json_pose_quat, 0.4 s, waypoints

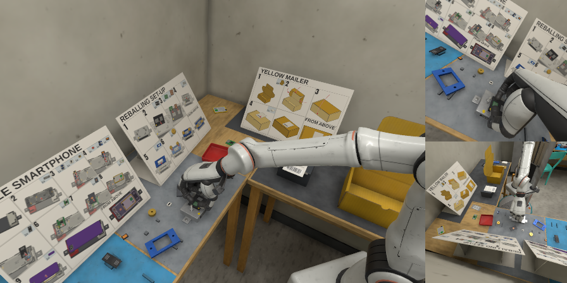R 441 431 28, -9 11 -99, 76 65 1, 7, tips 24 46 155, 25 85 157, 9 64 91, -14 60 82, -31 58 74. Camera -94 544 752, 74 -23 -63, -28 -96 2
{"arm": {"position": [0.441, 0.431, 0.028], "rotation": [0.061, -0.416, -0.907, -0.031], "gripper": 0.007, "thumb": [0.024, 0.046, 0.155], "index": [0.025, 0.085, 0.157], "middle": [0.009, 0.064, 0.091], "ring": [-0.014, 0.060, 0.082], "little": [-0.031, 0.058, 0.074]}}

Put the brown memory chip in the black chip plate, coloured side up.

{"arm": {"position": [0.449, 0.418, 0.070], "rotation": [0.034, -0.462, -0.884, -0.064], "gripper": 0.010, "thumb": [0.024, 0.044, 0.155], "index": [0.024, 0.089, 0.157], "middle": [0.009, 0.062, 0.103], "ring": [-0.014, 0.060, 0.089], "little": [-0.030, 0.054, 0.079]}}
